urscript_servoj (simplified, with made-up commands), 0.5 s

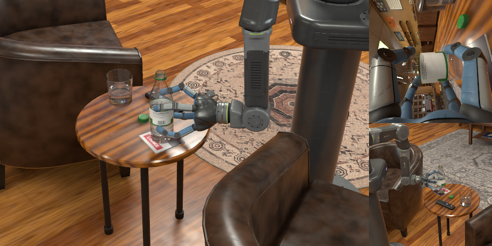R joints -48 89 5 93 54 -90 -136, 480 263 598, 99 -10 -9, 1 72 -69, 85, tips 0 -51 147, 51 -4 146, -4 49 146, -50 6 146. Camera 354 1509 1433, 4 -82 -57, -100 -7 2
servoj([-0.8342, 1.5462, 0.0909, 1.6192, 0.9389, -1.5689, -2.3710])
rq_move(111)
set_thumb([0.000, -0.051, 0.147])
set_index([0.051, -0.004, 0.146])
set_middle([-0.004, 0.049, 0.146])
set_ring([-0.050, 0.006, 0.146])

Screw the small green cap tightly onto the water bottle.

servoj([-0.8343, 1.5465, 0.0909, 1.6185, 0.9391, -1.5691, -2.3721])
rq_move(55)
set_thumb([0.000, -0.068, 0.147])
set_index([0.066, 0.000, 0.147])
set_middle([-0.001, 0.066, 0.146])
set_ring([-0.066, 0.001, 0.146])
